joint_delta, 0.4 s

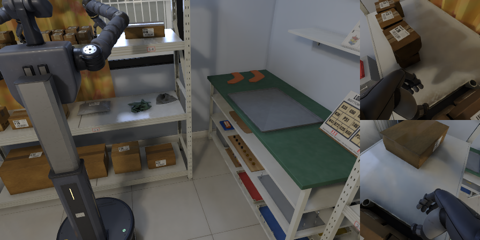R joints 116 32 -98 73 87 -97 133, 657 -213 599, 32 40 -86, 10 -92 -39, 35, tips 15 22 125, 21 72 126, 4 72 125, -13 72 121, -28 75 110. L joints 114 33 -94 73 84 -98 130, 659 226 600, 32 -40 -86, -11 -91 39, 35, tips 15 -22 124, 21 -72 126, 4 -72 126, -13 -72 122, -28 -75 110. Torso joints 923. Base. Camera -1161 -419 940, 84 -16 -52, -21 -98 -4

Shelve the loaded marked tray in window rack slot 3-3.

R557654505827473505681514t500492500i500507500m500507500r500508500l500507500 L544660513827475502669514t500507500i500492500m500493500r500492500l499494500 T501 B500500500
